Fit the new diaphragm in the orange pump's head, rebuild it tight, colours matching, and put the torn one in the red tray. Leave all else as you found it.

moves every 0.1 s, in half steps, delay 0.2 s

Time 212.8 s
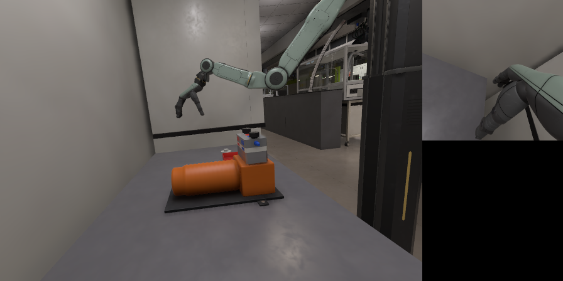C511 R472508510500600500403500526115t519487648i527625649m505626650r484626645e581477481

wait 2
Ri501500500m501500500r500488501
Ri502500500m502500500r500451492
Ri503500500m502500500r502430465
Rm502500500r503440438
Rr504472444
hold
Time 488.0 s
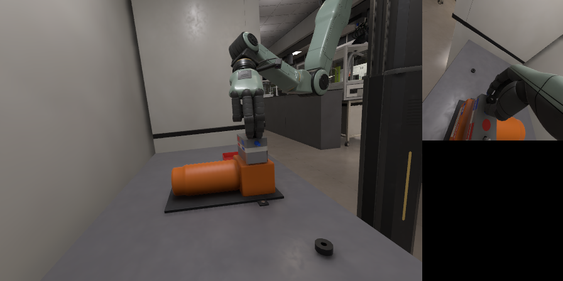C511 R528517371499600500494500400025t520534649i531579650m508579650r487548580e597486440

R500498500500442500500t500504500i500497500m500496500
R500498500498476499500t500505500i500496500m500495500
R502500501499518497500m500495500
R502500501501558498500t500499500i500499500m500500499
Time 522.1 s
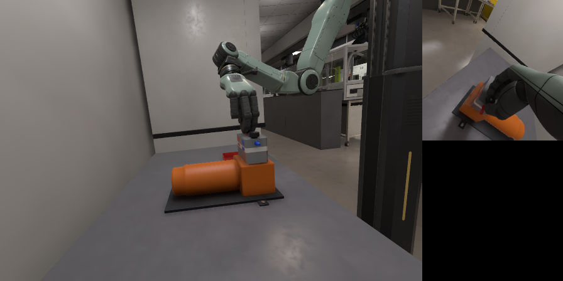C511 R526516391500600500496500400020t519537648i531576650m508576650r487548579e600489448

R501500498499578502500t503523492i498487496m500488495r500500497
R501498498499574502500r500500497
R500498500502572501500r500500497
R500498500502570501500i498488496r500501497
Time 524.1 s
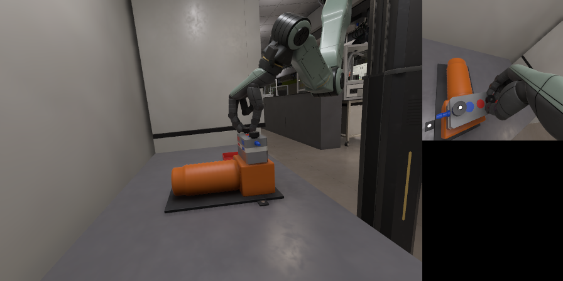C511 R527517391499600500423499563018t519537648i531574649m508574650r487552568e610489432

R499500502500460500500i500501500m500501500
R499500502500432500500m500501500
R502500501500420500500t500499500i500502500m500502500
R502500504499420502500t499499499
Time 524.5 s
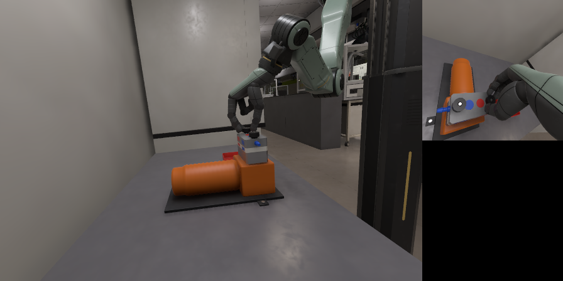C511 R526517391500600500410500544022t519535648i531576650m508576650r487552568e614492438

R501500503497424501500
R500500500498428499500t499500500
R500500500500428500500r500500501
R500500500497430501500t501500501r500498505
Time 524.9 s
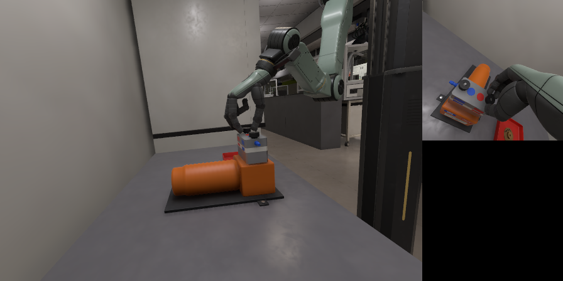C511 R527517391500600500401500487024t519534648i531578650m508578650r487552568e619495447

R500500500497432501500m500501500r500497508
R499500502498430499500i499501500r500497508
R499500502498428499500r500499506
R499500502498426499500r500500504
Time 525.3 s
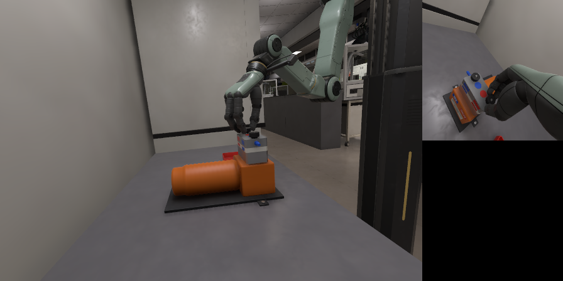C511 R527516391500600500422500438025t519534649i531578650m508578650r487549574e616494450

R500500500500424500500
R498500499500422500500
R497500501499420497500r500500501
R499500502499418497500
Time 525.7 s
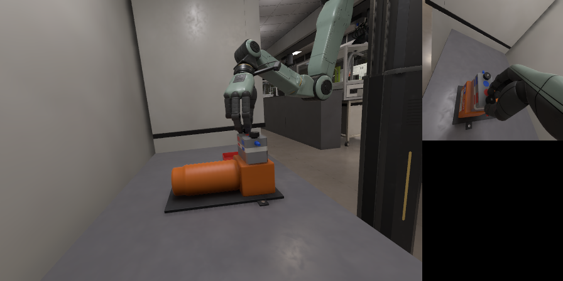C511 R526517391499600500468500405026t519534649i530579650m508579650r487549579e605491449

R499498502501420498500t500501500m500499500
R500498500501446498500t500505500i500496500m500495500
R501498498499484497500
R503500499501528498500t500504500i500496500m500495500
